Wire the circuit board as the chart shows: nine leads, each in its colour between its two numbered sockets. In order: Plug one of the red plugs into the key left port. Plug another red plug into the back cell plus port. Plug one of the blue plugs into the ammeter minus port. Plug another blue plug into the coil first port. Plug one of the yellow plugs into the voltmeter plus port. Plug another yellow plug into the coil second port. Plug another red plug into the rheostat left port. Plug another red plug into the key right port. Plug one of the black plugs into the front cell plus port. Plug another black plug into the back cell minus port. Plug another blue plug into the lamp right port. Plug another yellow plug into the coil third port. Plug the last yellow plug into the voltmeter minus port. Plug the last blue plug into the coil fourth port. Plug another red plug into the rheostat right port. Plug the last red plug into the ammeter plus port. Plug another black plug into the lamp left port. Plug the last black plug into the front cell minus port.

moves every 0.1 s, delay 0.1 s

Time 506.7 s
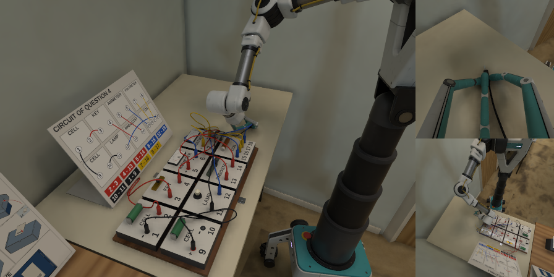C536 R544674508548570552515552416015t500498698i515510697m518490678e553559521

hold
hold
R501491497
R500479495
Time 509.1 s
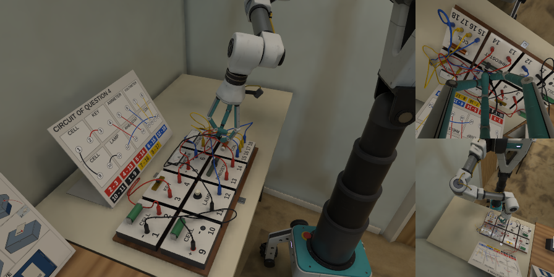C536 R506634431475597505461494408016t500502698i517510698m518490678e544542514

R491501428487507522500e493529460
R493501427488507522500
R495501426489507521500
R496503426489507520500
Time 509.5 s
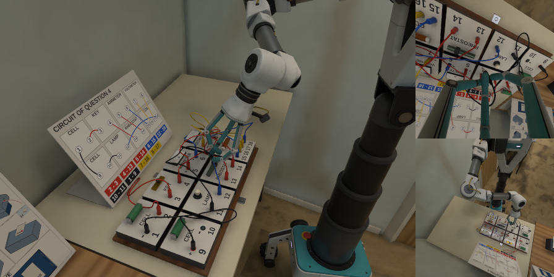C536 R501634408453588496458474413016t500502698i517510698m518490678e542551499

R497505425489506519500e502533441
R497509427490506518500e506532439
R497519434491505516500e510532442
R497530444492504514500e515534449
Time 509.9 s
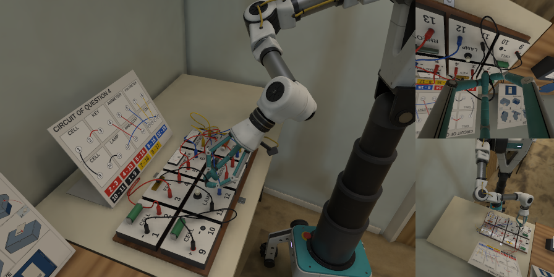C536 R498636384436577491459457420016t500502698i517510698m518490678e543562479

R498538462494503511500e516532463
R499541478
R500537491
R500530497
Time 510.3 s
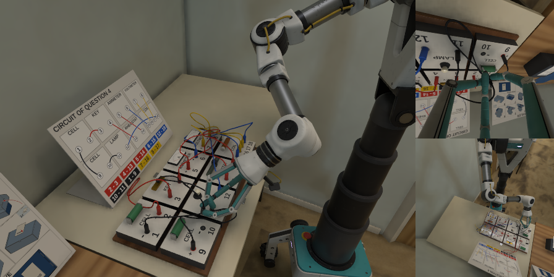C536 R497648374429570490461449423016t500502698i517510698m518490678e547571469

R500519499
hold
hold
hold
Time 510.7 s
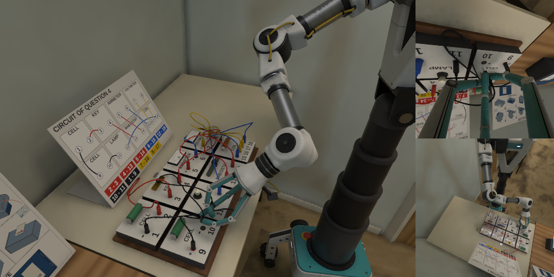C536 R496653374429570489461449423016t500502698i517510698m518490678e549574468

hold
R501501501494500498500
R501502503488499497500
R500503505484499495500e501505532
R500503505483499495500e502505533
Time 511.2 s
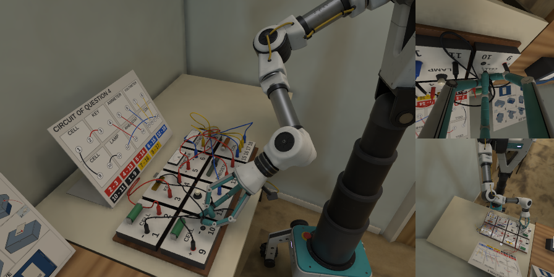C536 R497654374431570484460444427016t500502698i517510698m518490678e549575474

R500502504485500496500e503504527
R501502502488500497500e504505522
hold
hold
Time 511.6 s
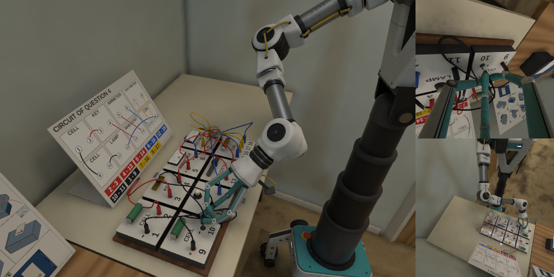C536 R497654375434570473458435437016t500502698i517510698m518490678e550576481

hold
hold
R500499498501499499500
R500499498502499499500
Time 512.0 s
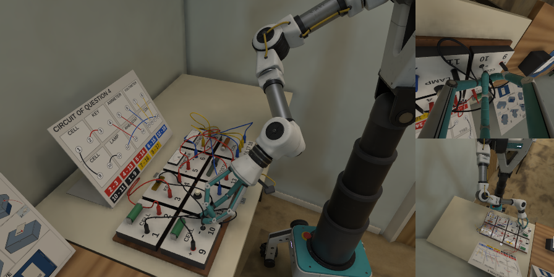C536 R497655375434570472458434438016t500502698i517510698m518490678e551577482

R499500497
R500502498501500499500
R500503499
R501504499
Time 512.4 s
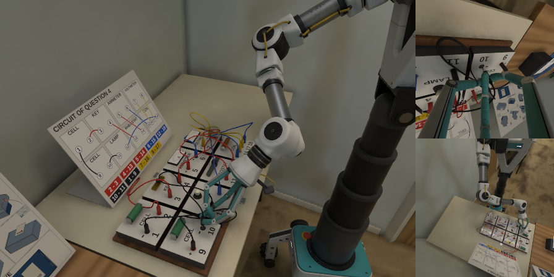C536 R496655375435571472457436437016t500502698i517510698m518490678e550576481

R501504499
R501505499
R502507500
R502509500
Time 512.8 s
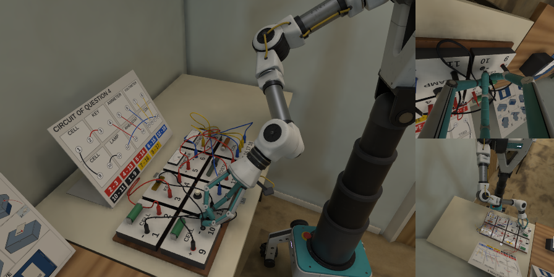C536 R496657375435571472457436437016t500503697i517510698m519490678e551577481

R502509501
hold
R501506500
hold
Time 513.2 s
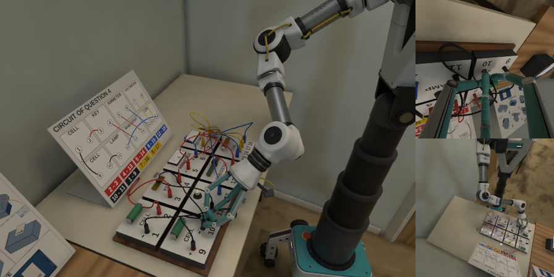C536 R497659375435571472457435437018t500504697i517512698m519491678e552578481

hold
hold
Rt500490501i503502500
Ri505503500
Rt500490502i506503500
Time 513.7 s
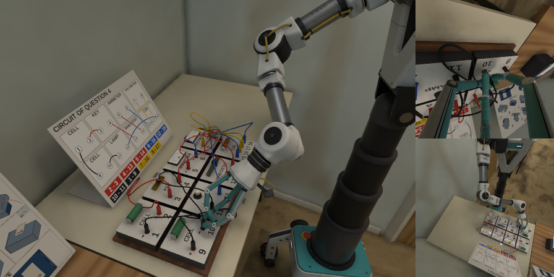C536 R497659375435571472457435437016t500500697i518513698m519490678e552579481

Ri504501500
Rt500502500i500498501
Rt500504499
Rt500504499i498498501
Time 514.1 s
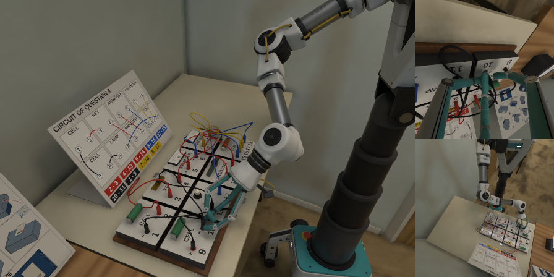C536 R497660375435571472457436437021t500496698i522513698m518490678e552579480

Rt500502500i499499501
hold
Rt500501500
hold
hold
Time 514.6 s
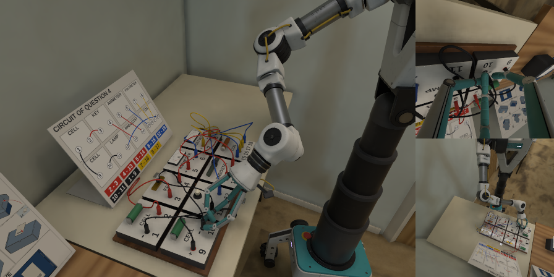C536 R497660375435571472457436437019t500498698i521513699m518490678e552579480

R500496499502500501500
R499492500503500501500
R499488498504500502500
R499487497505500502500
R500488495505500502500
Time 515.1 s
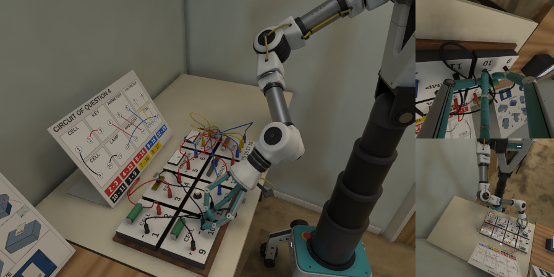C536 R496657375434571474458437435019t500498697i521513699m518490678e551577479

R500491495506500502500e494491488
R501495495
R501497497
hold
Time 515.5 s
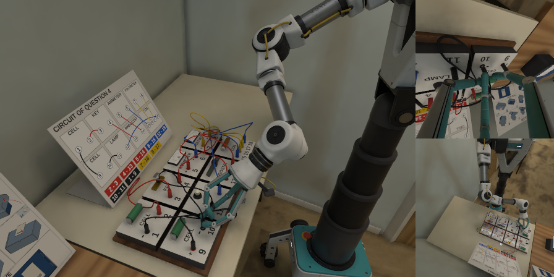C536 R496655374433571478459440431019t500498697i521513699m518490678e549575476

hold
hold
Ri494496500
Ri488493496
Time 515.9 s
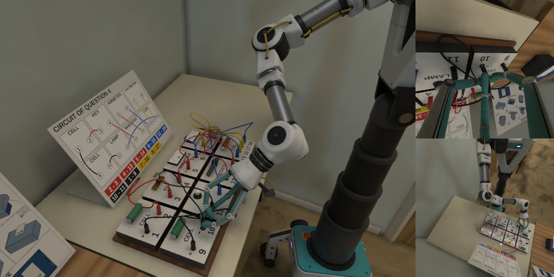C536 R496655374433571478459440431018t500498697i520512699m518490678e549575476

Ri488493496
Ri488493496
Ri489493495
Rt500502500
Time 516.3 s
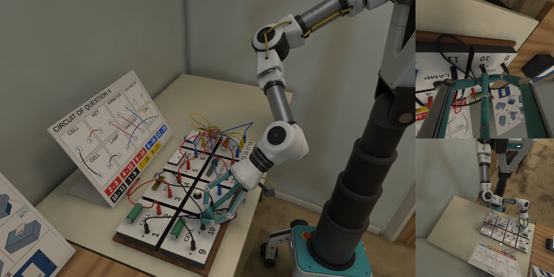C536 R496655374433571478459440431012t500497698i512507697m518490678e549575476

Rt500503500
Rt500505499i490494496
Rt500506498
hold
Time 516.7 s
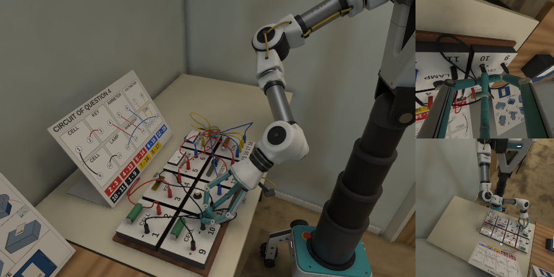C536 R496655374433571478459440431012t500498698i512507697m518490678e549575476

hold
Rt500501499
R501500498t500501498
R501502497t500502498
R501504497t500504498
R502505498t500505498
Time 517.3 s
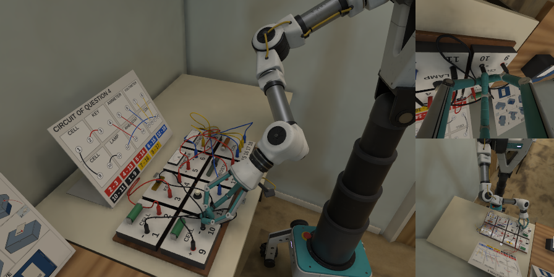C536 R496655374433571478459440431012t500497697i512507697m518490678e549575475

R502506499t500505499
R502507499
R502508499
R502509499
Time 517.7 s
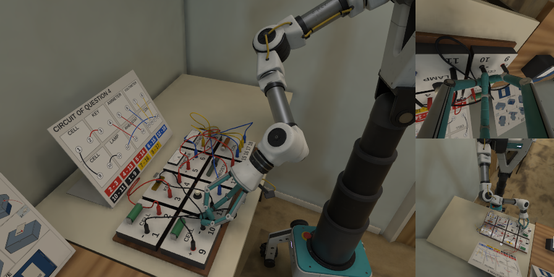C536 R496656374433571478459440431012t500501696i512509697m518490678e550576475

R503510498t500496502
R503511498t500492504
R503512498t500488505
R503513498t500485507
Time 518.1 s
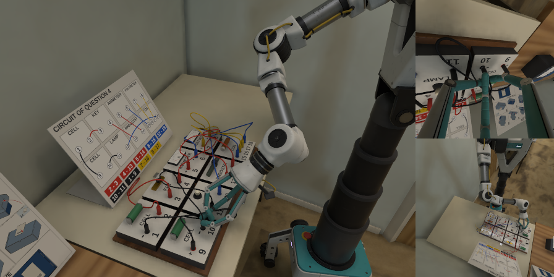C536 R496656374432570478460439432014t500502696i513511697m519490678e550577475

R503515498t500481507
Rt500479508
R503514498
R502509498
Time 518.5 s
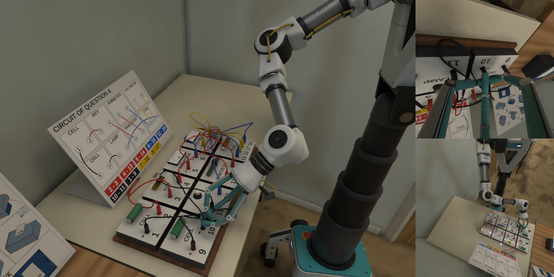C536 R496657374432570478460439432011t500500697i513509697m518490678e551577475

R502505498
R501502498
R500500498
hold
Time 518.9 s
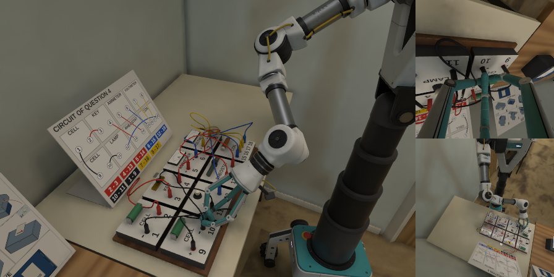C536 R496656374432570478460439431012t500497699i512506697m518490678e550577475

R501502499t500504497
Rt500508494
Rt500510493
Rt500511493
